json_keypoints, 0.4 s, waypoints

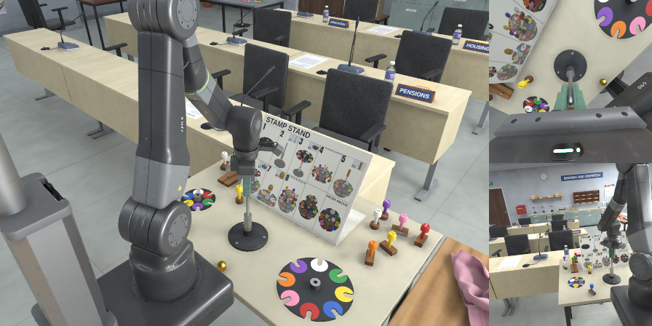R 384 42 187, 0 0 -100, -73 -68 0, 10. Base. Camera -223 -562 850, 59 59 -55, 70 -71 -2
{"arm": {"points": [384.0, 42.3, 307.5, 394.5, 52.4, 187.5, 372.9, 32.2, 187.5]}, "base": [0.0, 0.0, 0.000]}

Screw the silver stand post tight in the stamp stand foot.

{"arm": {"points": [385.5, 42.2, 307.3, 395.2, 40.0, 187.3, 375.3, 44.7, 187.4]}, "base": [0.1, -0.1, 0.000]}
